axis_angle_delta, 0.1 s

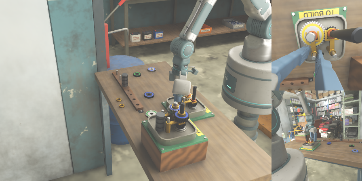R 509 218 861, 0 2 -100, 16 99 2, 23. Base. Camera 846 1301 1567, -11 -85 -51, -99 13 0

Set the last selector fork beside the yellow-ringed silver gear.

position: 0.2 0.1 2.5; rotation: -0.87 -0.48 0.10 0.1
base: 0.0 0.0 0.0
